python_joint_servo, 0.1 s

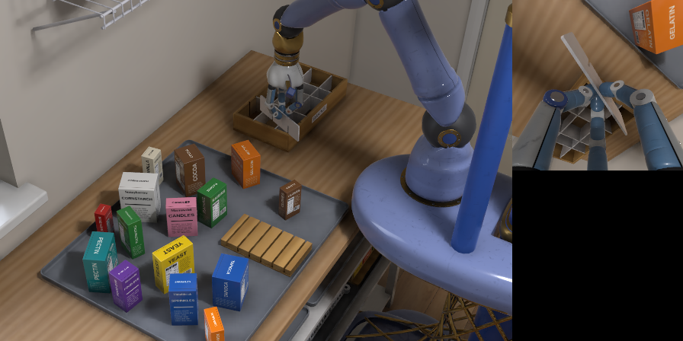R joints -22 24 -33 112 20 49 -29, 475 -22 147, 0 4 -100, 99 13 1, 0, tips 0 -6 146, 9 6 146, -6 3 146. Torso joints 574. Base. Camera -265 1335 1273, 39 -65 -65, -85 -52 1
arm.servo_j([-0.392, 0.425, -0.568, 1.960, 0.357, 0.852, -0.506])
arm.gripper.move(0.000)
arm.move_thumb(0.000, -0.006, 0.146)
arm.move_index(0.009, 0.006, 0.146)
arm.move_middle(-0.006, 0.003, 0.146)
torso.move(0.574)
base.move(0.000, 0.000, 0.000)

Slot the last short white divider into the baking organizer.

arm.servo_j([-0.232, 0.510, -0.514, 1.826, 0.366, 0.898, -0.757])
arm.move_thumb(0.000, 0.005, 0.139)
arm.move_index(-0.007, -0.004, 0.136)
arm.move_middle(0.009, -0.006, 0.136)
